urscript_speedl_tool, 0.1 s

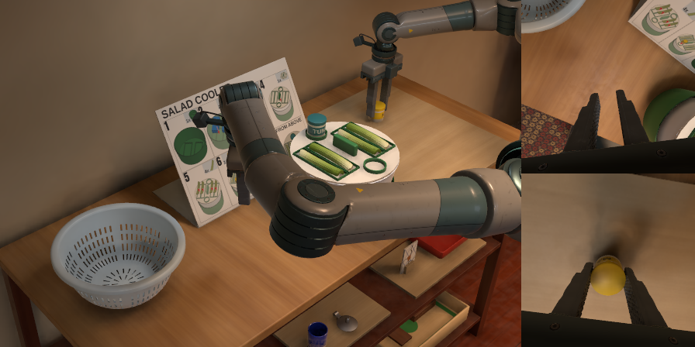R 359 1124 1870, 0 100 0, 74 0 68, 46. L -17 956 1241, 3 98 20, 12 -20 97, 26. Base. Camera 1172, 1 59 81, 100 -2 0

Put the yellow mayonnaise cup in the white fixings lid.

speedl(in_tool([-0.023, -0.030, -0.171, 0.00, 0.00, 0.00]), a=5) # right
rq_move(170) # right
speedl(in_tool([-0.001, 0.003, 0.000, 0.00, 0.00, 0.00]), a=5) # left
rq_move(204) # left
set_base([0.000, 0.000, 0.00])
